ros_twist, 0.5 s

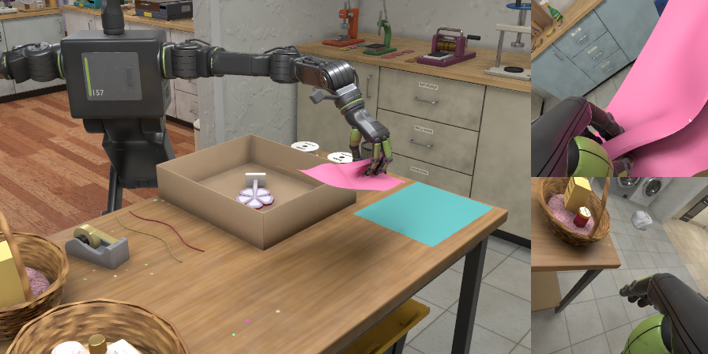R 398 -310 244, 0 0 -100, 100 0 0, 96, tips 15 -12 123, 21 106 124, 4 106 125, -13 107 122, -28 104 102. L 532 679 184, 4 -3 -100, -67 -74 -1, 12, tips 17 -37 123, 21 -58 125, 4 -71 124, -12 -61 121, -28 -65 110. Camera 1760 454 699, -92 0 -40, 0 100 -1

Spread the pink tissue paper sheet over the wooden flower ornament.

right_twist: {linear: {x: 0.000, y: -0.001, z: 0.000}, angular: {x: 0.00, y: 0.00, z: 0.00}}
right_gripper: {position: 0.096}
right_thumb: {thumb_x: 0.000, thumb_y: 0.000, thumb_z: 0.000}
right_index: {index_x: 0.000, index_y: 0.000, index_z: 0.000}
right_middle: {middle_x: 0.000, middle_y: 0.000, middle_z: 0.000}
right_ring: {ring_x: 0.000, ring_y: 0.000, ring_z: 0.000}
right_little: {little_x: 0.000, little_y: 0.000, little_z: 0.000}
left_twist: {linear: {x: -0.009, y: -0.011, z: 0.113}, angular: {x: 0.00, y: 0.00, z: 0.00}}
left_gripper: {position: 0.000}
left_thumb: {thumb_x: 0.000, thumb_y: 0.000, thumb_z: 0.000}
left_index: {index_x: 0.000, index_y: 0.000, index_z: 0.000}
left_middle: {middle_x: 0.000, middle_y: 0.000, middle_z: 0.000}
left_ring: {ring_x: 0.000, ring_y: 0.000, ring_z: 0.000}
left_little: {little_x: 0.000, little_y: 0.000, little_z: 0.000}
